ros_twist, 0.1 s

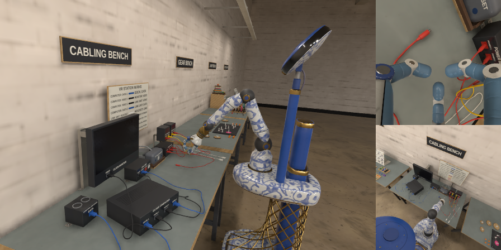R 570 25 111, 55 0 -83, 40 -88 26, 24, tips 0 -20 133, 17 10 133, -17 10 132. Base. Camera 97 1527 702, 30 -92 -24, -95 -32 6

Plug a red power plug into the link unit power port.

twist: {linear: {x: 0.016, y: 0.112, z: -0.126}, angular: {x: -0.03, y: -0.01, z: 0.07}}
gripper: {position: 0.024}
thumb: {thumb_x: 0.000, thumb_y: 0.000, thumb_z: 0.000}
index: {index_x: 0.000, index_y: 0.000, index_z: 0.000}
middle: {middle_x: 0.000, middle_y: 0.000, middle_z: 0.000}
cmd_vel: {linear: {x: 0.000, y: 0.000}, angular: {z: 0.00}}
